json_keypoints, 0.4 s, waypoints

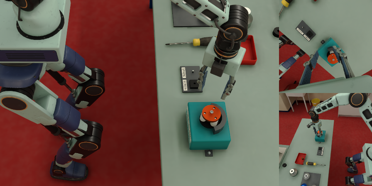R 566 -212 914, -1 0 -100, 89 -45 -1, 60. Base. Camera 337 -857 1891, 1 54 -84, 100 0 1
{"arm": {"points": [566.8, -211.7, 1033.7, 529.9, -193.7, 914.0, 601.5, -230.2, 913.4]}, "base": [0.0, 0.0, 0.000]}

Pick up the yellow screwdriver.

{"arm": {"points": [571.9, -161.0, 1031.8, 534.5, -178.2, 912.1, 607.7, -145.1, 911.5]}, "base": [-0.1, 0.0, 0.000]}
